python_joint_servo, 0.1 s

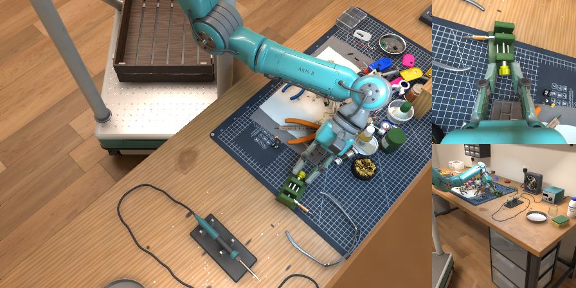R joints -57 34 67 -47 -107 -108, 788 445 31, 49 -53 -70, -53 -81 24, 24. Camera 1132 247 858, -45 -1 -89, -1 100 -1
arm.servo_j([-0.989, 0.592, 1.168, -0.822, -1.872, -1.888])
arm.gripper.move(0.024)

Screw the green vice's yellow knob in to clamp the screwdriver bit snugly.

arm.servo_j([-0.989, 0.714, 0.921, -0.847, -1.951, -1.972])
